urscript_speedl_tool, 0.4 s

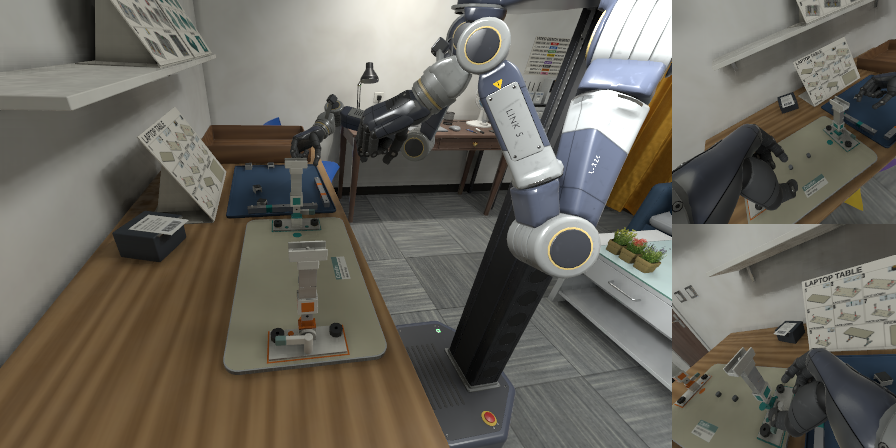R -74 314 896, 14 59 -80, -98 0 -18, 24, tips 15 19 124, 15 74 126, 6 43 74, -10 40 66, -21 39 59. L 86 182 571, -3 94 33, 100 3 1, 16, tips 15 -25 124, 15 -68 126, 6 -43 75, -10 -40 66, -22 -39 59. Base. Camera 1298, 3 51 86, 100 -5 0

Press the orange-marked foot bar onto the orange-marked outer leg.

speedl(in_tool([-0.002, -0.001, -0.002, 0.00, 0.00, 0.00]), a=5) # right
rq_move(191) # right
set_thumb([0.000, 0.000, 0.000]) # right
set_index([0.000, 0.000, 0.000]) # right
set_middle([0.000, 0.000, 0.000]) # right
set_ring([0.000, 0.000, 0.000]) # right
set_little([0.000, 0.000, 0.000]) # right
speedl(in_tool([0.003, 0.000, 0.001, 0.00, 0.01, 0.00]), a=5) # left
rq_move(214) # left
set_thumb([0.000, 0.000, 0.000]) # left
set_index([0.000, 0.000, 0.000]) # left
set_middle([0.000, 0.000, 0.000]) # left
set_ring([0.000, 0.000, 0.000]) # left
set_little([0.000, 0.000, 0.000]) # left
set_base([-0.018, -0.157, 0.103])
